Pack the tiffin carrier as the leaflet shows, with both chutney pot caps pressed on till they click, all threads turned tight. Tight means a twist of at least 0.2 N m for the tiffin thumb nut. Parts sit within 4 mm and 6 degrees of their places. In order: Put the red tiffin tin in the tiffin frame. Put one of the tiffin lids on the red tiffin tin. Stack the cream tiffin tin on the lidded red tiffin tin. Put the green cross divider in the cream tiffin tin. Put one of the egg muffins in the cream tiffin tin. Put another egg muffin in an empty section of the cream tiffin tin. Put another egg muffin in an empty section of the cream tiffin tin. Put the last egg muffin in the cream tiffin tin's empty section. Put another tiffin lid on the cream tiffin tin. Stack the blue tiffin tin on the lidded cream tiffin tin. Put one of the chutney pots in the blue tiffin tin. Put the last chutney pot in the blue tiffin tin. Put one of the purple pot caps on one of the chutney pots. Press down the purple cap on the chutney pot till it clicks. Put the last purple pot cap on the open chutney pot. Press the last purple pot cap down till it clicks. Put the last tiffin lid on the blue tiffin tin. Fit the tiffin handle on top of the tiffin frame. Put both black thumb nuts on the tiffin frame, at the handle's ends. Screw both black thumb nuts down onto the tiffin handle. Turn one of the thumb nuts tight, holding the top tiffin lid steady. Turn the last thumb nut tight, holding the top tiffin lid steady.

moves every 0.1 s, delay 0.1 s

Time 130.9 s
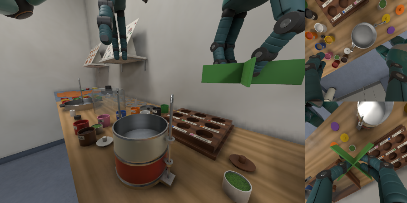C514 R539496295500600500482500598018t500481645i512516647m488517646e577453233 L482486313500600500516500401126t500582642i512419643m488419642e412453326 E546514

B481535500
B482534500
B483532500
B484530500
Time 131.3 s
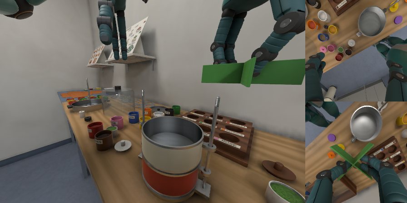C514 R539496295500600500482500598018t500481645i512516647m488517646e578453233 L482486313500600500516500401126t500582642i512419643m488419642e413453326 E546514

B486527500
B487524500
B489521500
B490518500
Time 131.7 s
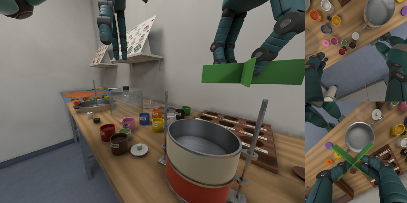C514 R539496295500600500482500598018t500481645i512516647m488517646e578453233 L482486313500600500516500401126t500582642i512419643m488419642e413453326 E546514

B492515500
B494511500
B496507500
B498504500
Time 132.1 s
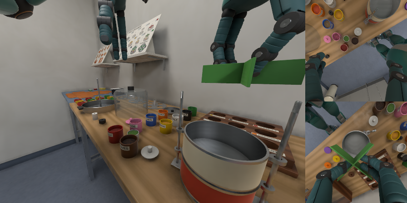C514 R539496295500600500482500598018t500481645i512516647m488517646e578453233 L482486313500600500516500401126t500582642i512419643m488419642e413453326 E546514

hold
hold
hold
hold
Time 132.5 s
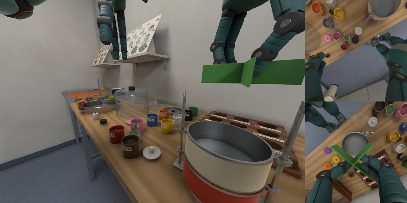C514 R539496295500600500482500598018t500481645i512516647m488517646e578453233 L482486313500600500516500401126t500582642i512419643m488419642e412453326 E546514

hold
R496501501500501501500
R492503502499501501500
R492507502499501501500
